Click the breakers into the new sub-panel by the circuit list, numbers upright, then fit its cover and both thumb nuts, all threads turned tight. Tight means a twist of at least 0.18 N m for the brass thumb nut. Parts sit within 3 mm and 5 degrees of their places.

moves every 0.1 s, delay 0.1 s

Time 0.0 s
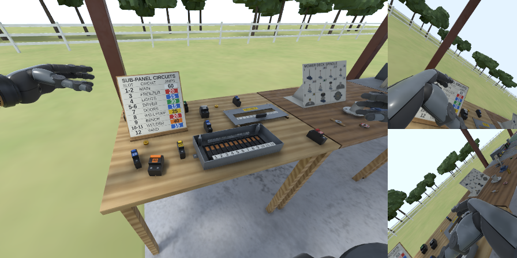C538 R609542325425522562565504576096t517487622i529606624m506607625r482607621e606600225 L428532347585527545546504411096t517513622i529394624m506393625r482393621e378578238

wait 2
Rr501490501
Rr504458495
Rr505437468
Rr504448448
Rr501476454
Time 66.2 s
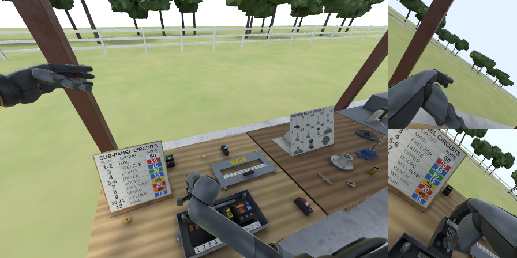C538 R500652326499600500471499596034t516520624i526570625m506571624r486543556e580623249 L428532347585527545546504411096t517513622i529394623m506393625r482393621e378577238

R503508452499499499500
R502507462
R501505474
R501502487
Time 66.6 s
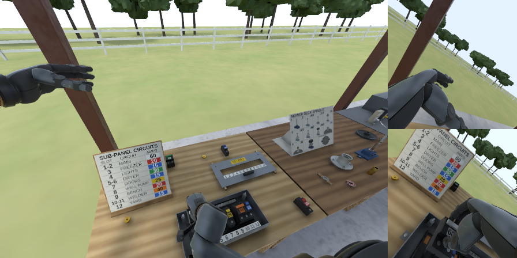C537 R501655308500600500471500596034t516520624i526570625m506571624r486543556e585620237 L428532347585527545546504411096t517513622i529394623m506393625r482393621e378577238

hold
hold
hold
R501507501
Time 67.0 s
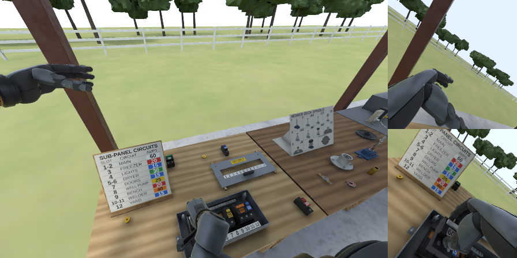C538 R501656305500600500470501596034t516520624i526570625m506571624r486543556e585620236 L428532347585527545546504411096t517513622i529394623m506393625r482393621e378577237

R501515501501500499500
R501522501
R501525501t505532489
R501527500500501500500e502499501
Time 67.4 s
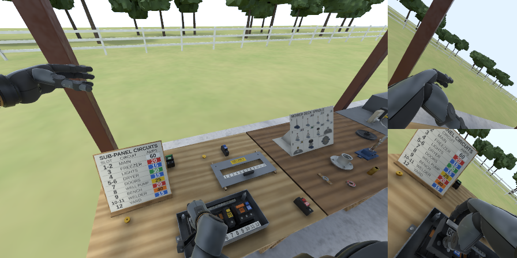C538 R502663306501600500470500596034t516520624i526570625m506571624r486543556e585620235 L428532347585527545546504411096t517513622i529394623m506393625r482393621e378577238

R500525500
R500520500
R500514500
R500511499
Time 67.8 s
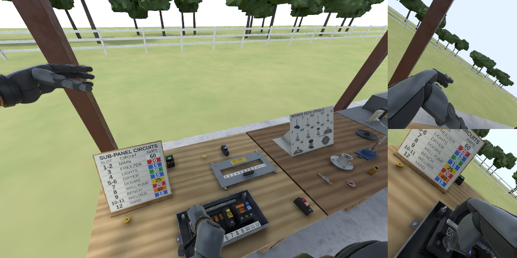C538 R502673306501600500471500596034t517520623i526571625m506571624r486543556e585620236 L428532347585527545546504411096t517513622i529394623m506393625r482393621e378577237

R500509499
R500510500
R501513500
R501515500t503533490
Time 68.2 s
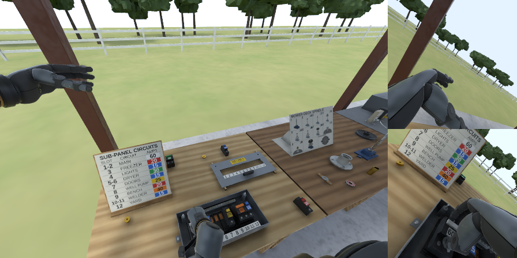C537 R501675307501600501471499596034t517519623i526569624m506570624r486543556e585620236 L428532347585527546546504411096t517513622i529394623m506393625r482393621e378578238

R501517500
R501514500
R501510500
R501505500
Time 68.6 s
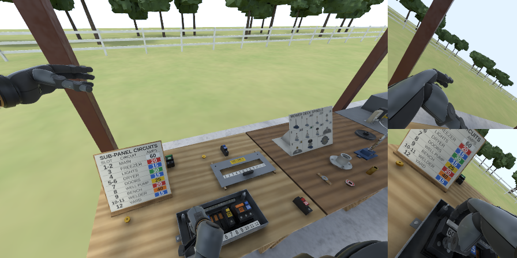C537 R501675307500600501471499596034t516519623i526569624m506570624r486543556e584620237 L428532347585527546546504411096t517513622i529394623m506393625r482393621e378578239

R501502500
R501499500
R500497500
R500497500
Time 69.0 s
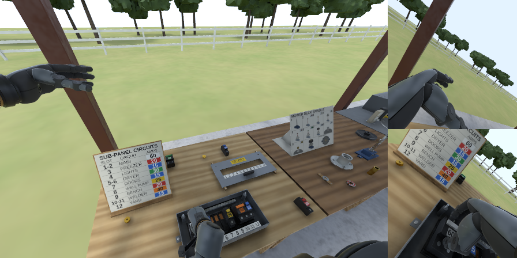C538 R502675306501600500471500596034t516519623i526570624m506570624r486543556e585620235 L428532347585527545546504411096t517513622i529394623m506393625r482393621e378577238

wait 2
R500499500t501517497i499491498m500492498
Rt500499500i500499500m500499500
R500491500i500501500m500501500
R500481500t500499500i500502500m500502500
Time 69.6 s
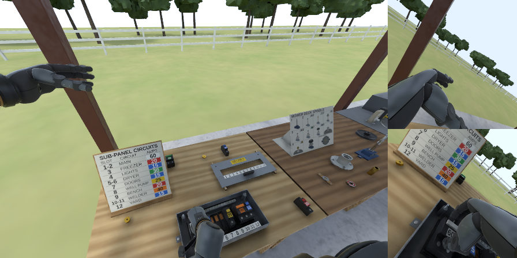C538 R502674306501600500471500596036t516518623i526570625m506571624r486543556e585620235 L428532347585527545546504411096t517513622i529394623m506393625r482393621e378577238

R503471500t500499500i500502500m500502500
R508468500t500496500i501507500m500506500r500499503e509496502
R519475502500499500500t500492500i501512500m500511500r500498506
R531485506t500488500i501516500m500516500r500497507
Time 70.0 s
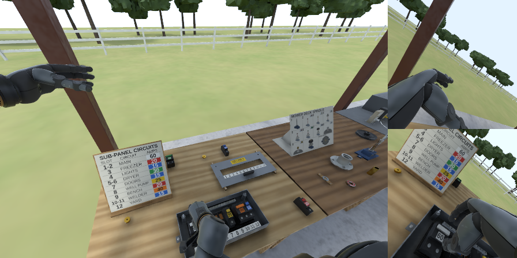C538 R506661307501600501471500596047t516514623i526577625m506577624r487542559e589618235 L428532347585527545546504411096t517513622i529394623m506393625r482393621e379577238

R542494508r500499506
R549499509500499501500r500500504
R552500509r500500503
R552500509500499500500
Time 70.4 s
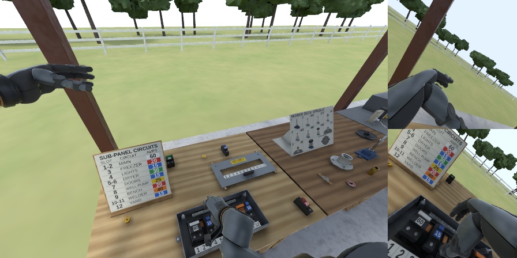C538 R525660310500600500470500595068t516504623i527589625m506589624r487540566e604605231 L428532347585527545546504411096t517513622i529394623m506393625r482393621e378577238

R552500509e531459494
R552500510500499499500
R552500510
R552500510500499500500
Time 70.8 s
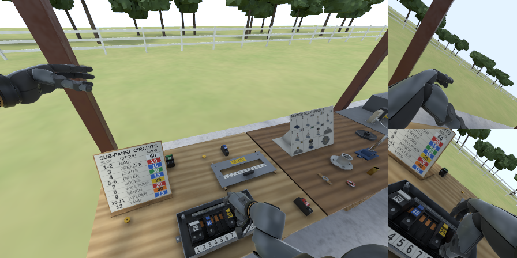C538 R545660314500600500468500595068t516504623i527589625m506589624r487540567e614591229 L428532347585527545546504411096t517513622i529394623m506393625r482393621e378577238

R552501510
R552500510500499500500
R552500509
R552501509501499499500
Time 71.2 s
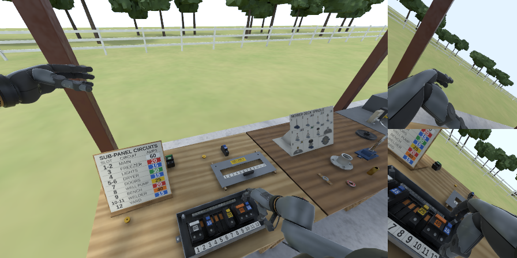C538 R571660318499600500466500594068t516504623i527589625m506589624r487540567e622570228 L428532347585527545546504411096t517513622i529394623m506393625r482393621e378578238

R552501510
R551500510500499500500
R545500509
R540500508e502486508
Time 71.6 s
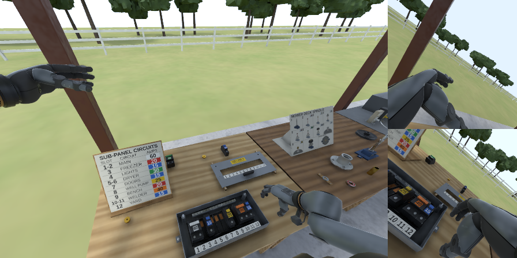C538 R592660322499600500465500594068t516504623i527589625m506589624r487540567e625557234 L428532347585527545546504411096t517513622i529394623m506393625r482393621e378577238

R538501507500500499500e500498499
R538501506e500500499
R540501506500499500500e502491509
R543502507e501501506
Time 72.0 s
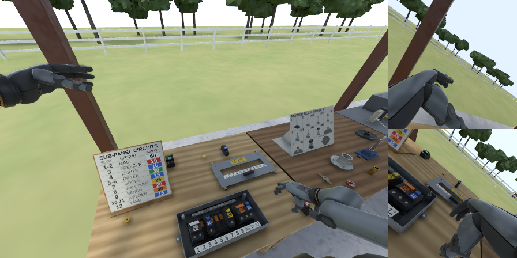C538 R607660325500600500465499594068t516504623i527589625m506589624r487540567e625556234 L428532347585527545546504411096t517513622i529394623m506393625r482393621e378577238

R546504509e498526493
R546507509500499500500e495542488
R546510508
R540513506
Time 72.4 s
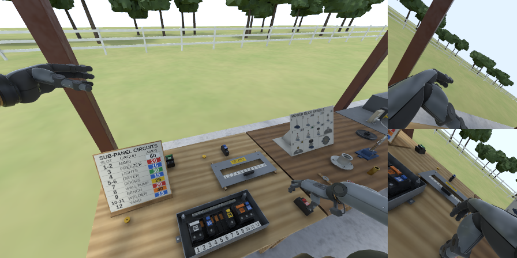C538 R629663329499600501464499593068t516504623i527589625m506589624r487540567e623568234 L428532347585527545546504411096t517513622i529394623m506393625r482393621e378577238

R529511505
R518508503
R508503502
R502500500
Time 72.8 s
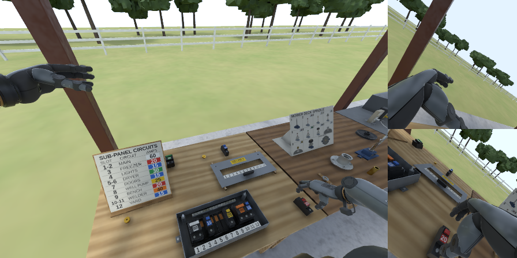C538 R638667330499600500463500593068t516504623i527589625m506589624r487540567e622575237 L428532347585527545546504411096t517513622i529394623m506393625r482393621e378577237

hold
hold
hold
R501504501t501503500i500498500m500498500
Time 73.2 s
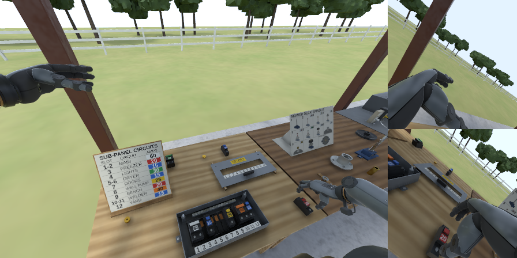C537 R638667330500600500463500593068t516504623i527589625m506589624r487540567e622575237 L428532347585527545546504411096t517513622i529394623m506393625r482393621e378577238

R502508501t501506500i500495500m500495500
R502513500
R502516500500501500500t500506500i500495500m500495500
R502516500t500505500i500495500m500495500
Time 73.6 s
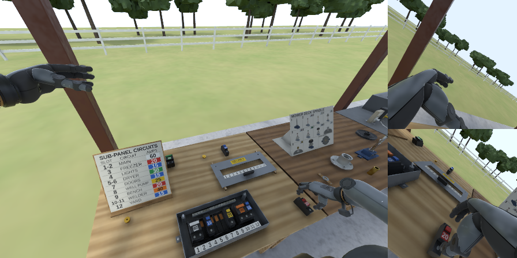C538 R639671330500600500464500593059t517509623i527585625m506585624r487540567e622577238 L428532347585527545546504411096t517513622i529394623m506393625r482393621e378577238

R501515500t500505500i500495500m500495500
R500511500t500504500i500495500m500495500
R500507500t500504500i500495500m500495500
R500504500t500504500i500495500m500495500
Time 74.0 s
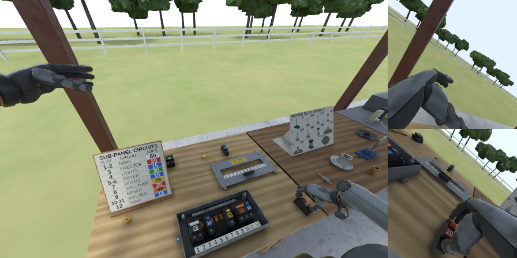C538 R639677330500600500464500593046t517515623i526578625m506578624r487540567e620582240 L428532347585527545546504411096t517513622i529394623m506393625r482393621e378577238

R500502500t500504500i500495500m500495500
R500501500t500503500i500495500m500495500e501497502
Rt500504500i499495500m500495500
Rt500499500i499495500m500495500
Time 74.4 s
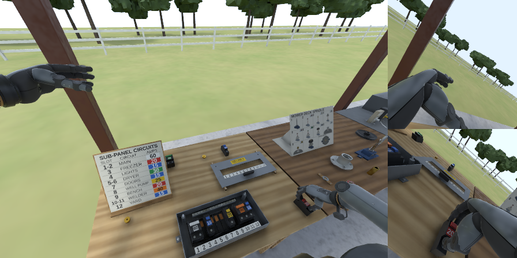C538 R639678331500600500464500593038t517518623i526572625m506573625r487540567e620582241 L428532347585527545546504411096t517513622i529394623m506393625r482393621e378577238

Rt500506499i500497499m500498499
Rt501519496i499492498m500493497r500500498
Rt502531492i499488497m500489496r500500497
R500499500t503532490i499485496m500487495
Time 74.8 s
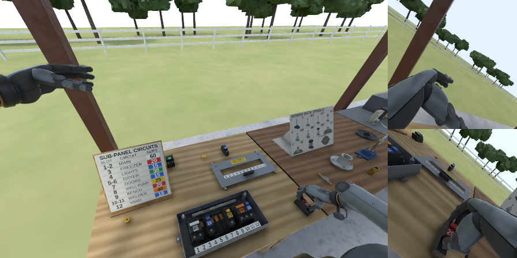C538 R639678330500600500464500593035t517520623i526571625m506571624r487540566e620582241 L428533347585527545546504411096t517513622i529394623m506393625r482393621e378577238

Rt503532490i499483496m500485495r500500497
Rm500484495r500500497
hold
R500498500t504532490r500500497
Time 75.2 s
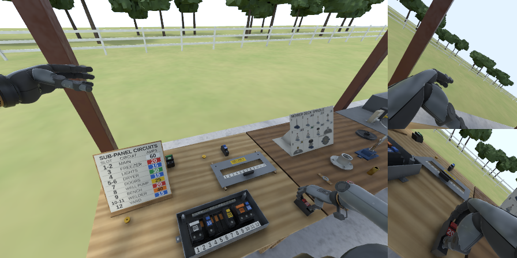C538 R639678330500600500464500593034t516521623i526571625m506571624r487540561e620582241 L428532347585527545546504411096t517513622i529394623m506393625r482393621e378577238

R500497500
R500489500
R500479500r500501498
R499468499
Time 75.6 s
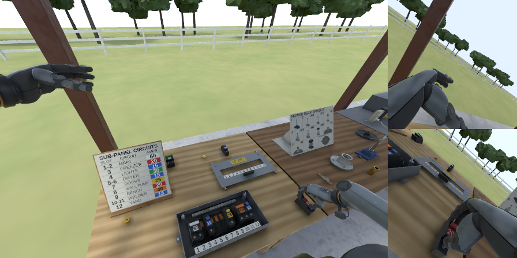C538 R639673330500600500464500593034t516521623i526571625m506571624r487540559e621579239 L428532347585527545546504411096t517513622i529394623m506393625r482393621e378577237

R496461499
R488459498t505532490r500501499
R479463497
R465474495499501500500e499486480
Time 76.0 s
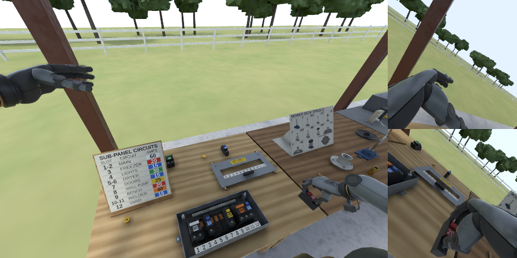C538 R635656330500600500464500593034t517521623i526571625m506571624r487542557e623566233 L428532347585527545546504411096t517513622i529394623m506393625r482393621e378578238

R454485494r500501499e493506474
R448492493500501500500e489520473
R446497493e484533474
R446500493500502501500e477544475
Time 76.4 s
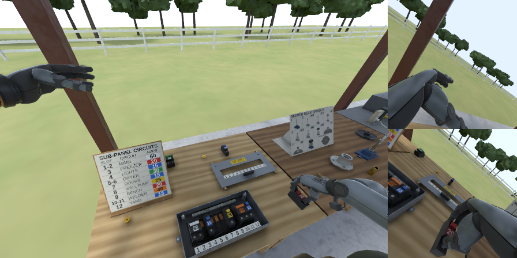C538 R616652327500600500466500594034t517521623i526571625m506571624r486543557e621569225 L428532347585527545546504411096t517513622i529394623m506393625r482393621e378577238

R445500493e476541481
R445500494500501500500e480530486
R445500493500501500500
R445500493500501500500
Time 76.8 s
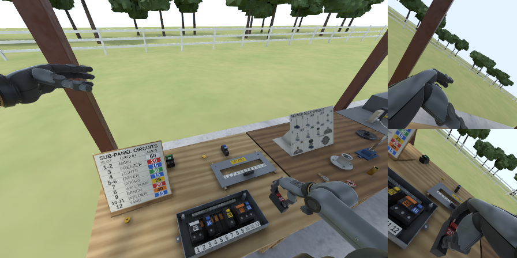C538 R592652325500600500468500595034t517521623i526571625m506571624r486543556e611586216 L428532347585527545546504411096t517513622i529394623m506393625r482393621e378577238

R446501493500501500500
R446503493500501500500
R446505493
R447506493
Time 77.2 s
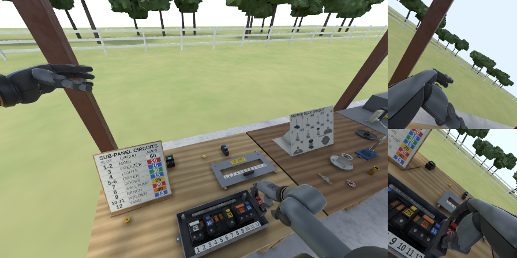C538 R568653322500600500470500595034t517521623i526571625m506571624r486543556e604596214 L428532347585527545546504411096t517513622i529394623m506393625r482393621e378577238

R451506494
R462506495
R474505497
R487503498
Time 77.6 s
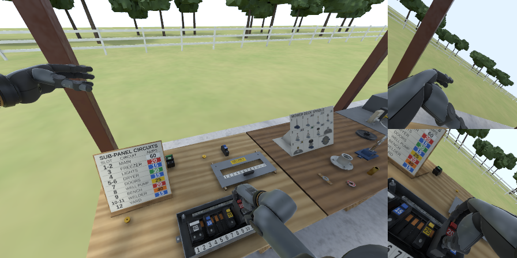C538 R549656320500600500470500595034t517521623i526571625m506571624r486543556e594607216 L428532347585527545546504411096t517513622i529394623m506393625r482393621e379577238

R496501499500501501500
hold
R501500500500500500500
hold
hold
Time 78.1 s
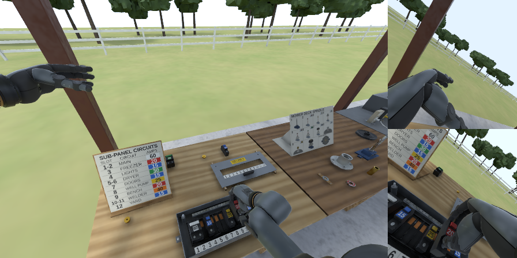C538 R547656320500600500470500595034t517521623i526571625m506571624r486543556e593607216 L428532347585527545546504411096t517513622i529394623m506393625r482393621e378577238

R500507501501499500500
R500515502502499500500
R500520502
R501521501
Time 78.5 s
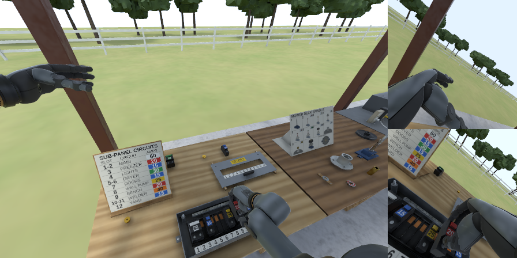C538 R547661320500600501469499595034t517521623i526571625m506571624r486543556e592608215 L428532347585527545546504411096t517513622i529394623m506393625r482393621e378577238

R501522500
R500522500
R500520500
R500517500
